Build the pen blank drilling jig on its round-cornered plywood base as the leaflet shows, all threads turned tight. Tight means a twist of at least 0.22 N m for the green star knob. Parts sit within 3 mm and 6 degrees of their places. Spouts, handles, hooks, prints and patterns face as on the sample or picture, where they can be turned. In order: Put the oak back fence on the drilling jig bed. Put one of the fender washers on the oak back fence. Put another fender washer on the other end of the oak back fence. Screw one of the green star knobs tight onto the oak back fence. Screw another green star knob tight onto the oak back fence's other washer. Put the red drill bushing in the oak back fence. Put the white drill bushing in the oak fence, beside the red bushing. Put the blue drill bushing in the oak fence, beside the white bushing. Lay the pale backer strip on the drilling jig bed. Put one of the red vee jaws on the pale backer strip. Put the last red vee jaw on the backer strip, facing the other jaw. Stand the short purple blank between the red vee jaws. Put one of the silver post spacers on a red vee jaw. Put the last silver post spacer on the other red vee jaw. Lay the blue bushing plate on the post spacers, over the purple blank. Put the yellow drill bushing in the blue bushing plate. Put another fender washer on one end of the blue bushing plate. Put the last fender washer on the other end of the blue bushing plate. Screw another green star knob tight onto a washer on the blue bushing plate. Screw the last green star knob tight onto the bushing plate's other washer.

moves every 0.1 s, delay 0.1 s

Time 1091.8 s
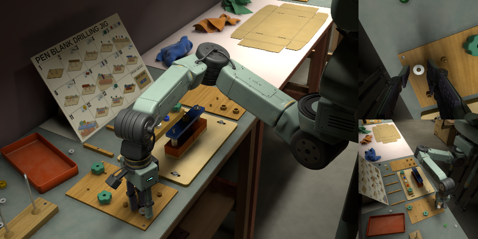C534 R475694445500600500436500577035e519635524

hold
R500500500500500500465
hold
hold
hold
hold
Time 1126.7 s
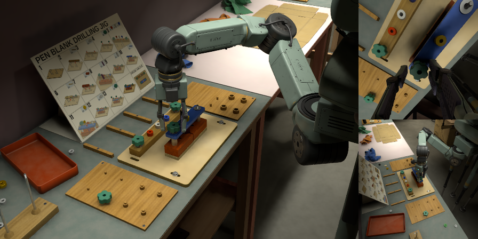C534 R493671503500600500600500509044e569625550

R501500500500476500500
R500500500500456500500
R500500500500446500500e488527509
R500500500500445500500e491517505
R500500500500444500500e495508502
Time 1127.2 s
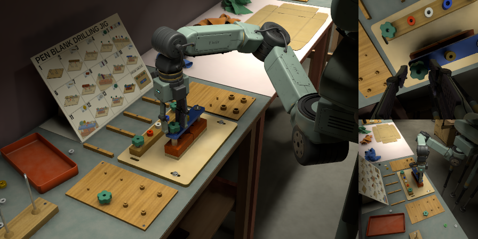C534 R493671503500600500574500568044e565633553

R500500499500444500500e500499500
R500500500500445500500e501500500
R501500500500444500500e501500500
R501500500500444500500e502498500
R500500500500444500500e500500500
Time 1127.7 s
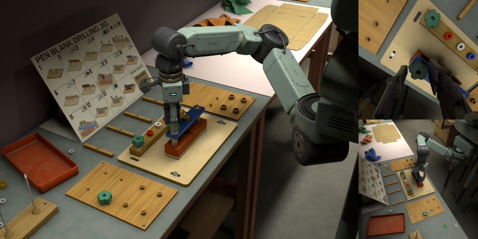C534 R493671503500600500478500598044e564635553

R500500500500443500500e501499500
R500500500500448500500e499503501
R501500500500467500500
R500500500
hold
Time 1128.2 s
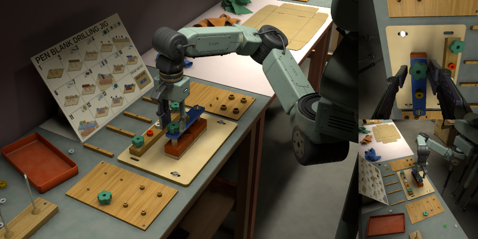C534 R493671503500600500414500551044e564636553

hold
R500500500500500500460
R500500500500500500460
R500500500500500500460
R500500500500500500461
hold
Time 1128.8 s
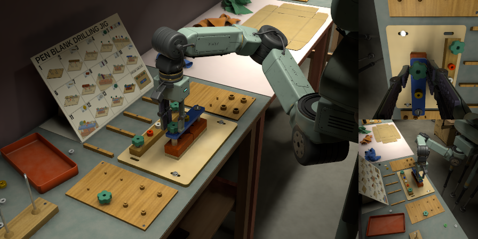C534 R493671503500600500414500550035e564636553

hold
hold
hold
R500500500500504500500
R500500500500522500500
